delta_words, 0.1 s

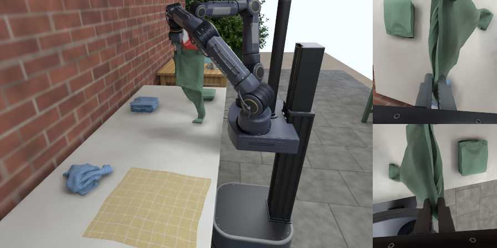R 68 256 1364, 6 95 30, 17 -31 94, 8. L -47 257 1386, 6 94 33, -17 33 -93, 7. Base. Camera 1457, -1 46 89, 100 3 0

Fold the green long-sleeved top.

R right 0 tipaway 0 close 8 L right 0 tipaway 0 close 7 B500500500
